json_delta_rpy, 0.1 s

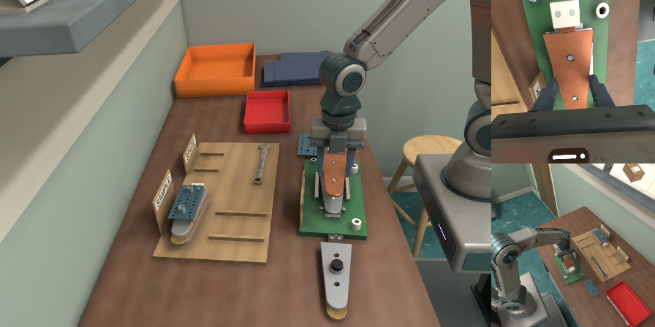R 423 101 85, 1 0 -100, -100 9 -1, 49. Base. Camera 525 823 617, 11 -81 -58, -99 -8 -7

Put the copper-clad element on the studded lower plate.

{"arm": {"position": {"x": 0.3, "y": -0.2, "z": -11.2}, "grip": 0.41}}
